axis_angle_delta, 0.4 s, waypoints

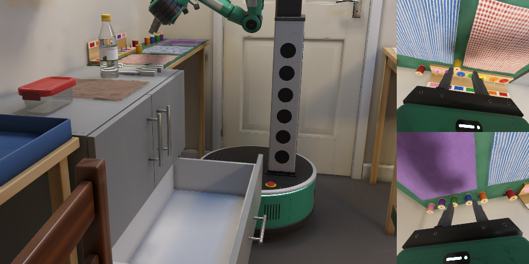R 503 -320 916, 49 -4 -87, 7 100 -1, 46. L 477 60 913, 46 0 -89, 0 100 0, 46. Base. Camera -172 2040 1127, 21 -92 -32, -98 -22 0

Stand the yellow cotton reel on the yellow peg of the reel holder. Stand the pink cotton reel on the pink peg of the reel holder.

right position: 4.1 -8.3 -2.1; rotation: -0.05 -0.29 -0.96 11.9
left position: 3.3 -0.8 -2.2; rotation: -0.75 -0.59 -0.31 0.1
